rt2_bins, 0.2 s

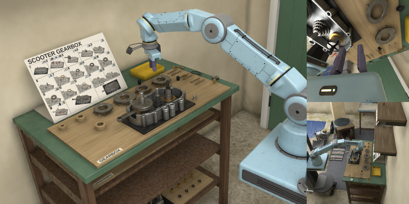R 736 30 175, 1 -2 -100, 88 -47 2, 30. Camera -304 1112 847, 60 -62 -50, -75 -66 -8

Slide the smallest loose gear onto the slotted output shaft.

0 153 125 106 139 123 116 149
